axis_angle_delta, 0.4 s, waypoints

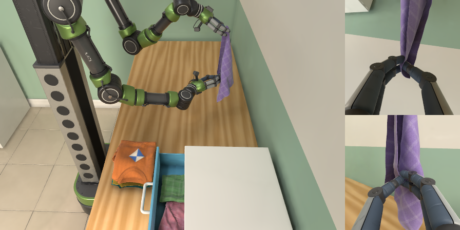R 653 34 1001, 89 42 16, 39 -90 18, 0, tips 0 -4 145, 12 3 147, -12 3 147. L 669 68 1230, 79 -38 -47, 34 92 -18, 0, tips 0 3 145, 12 -3 147, -12 -4 148. Base. Camera 470 -1089 1765, -3 74 -67, 100 3 -1

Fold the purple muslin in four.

right position: 0.5 -2.8 1.0; rotation: -0.70 -0.40 -0.59 14.1; thumb: 0.0 2.4 -1.5; index: 0.0 -1.9 -1.0; middle: 0.0 -1.8 -1.0
left position: -0.4 1.8 -0.4; rotation: -0.78 -0.16 0.60 15.2; gripper: 0.1; thumb: 0.0 -2.4 -1.4; index: 0.0 1.8 -1.0; middle: 0.0 2.1 -1.2
base: 0.0 0.0 0.0
